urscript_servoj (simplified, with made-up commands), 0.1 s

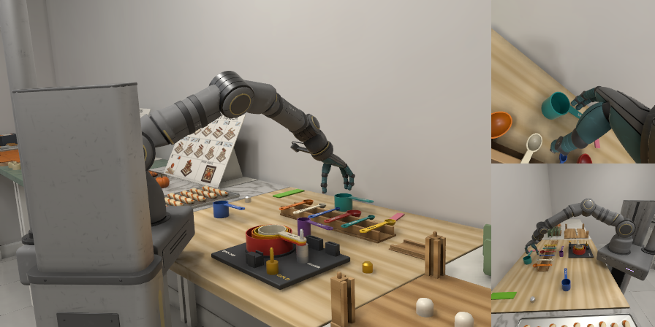R joints 67 60 36 67 -64 34 46, 480 -452 77, -2 1 -100, 56 -83 -2, 68, tips 13 -1 104, 18 80 105, 3 80 105. Torso joints 595. Base. Camera -988 -429 444, 97 16 -19, 15 -99 -6
servoj([1.1693, 1.0494, 0.6299, 1.1715, -1.1214, 0.5933, 0.8110])
rq_move(39)
set_thumb([0.013, -0.001, 0.104])
set_index([0.018, 0.080, 0.105])
set_middle([0.003, 0.080, 0.105])
set_torso([0.595])
set_base([0.000, 0.000, 0.0000])

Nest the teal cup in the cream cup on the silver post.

servoj([1.1575, 1.2684, 0.7963, 0.8539, -1.0275, 0.6447, 0.3588])
set_index([0.018, 0.080, 0.106])
set_base([0.000, 0.000, 0.0002])
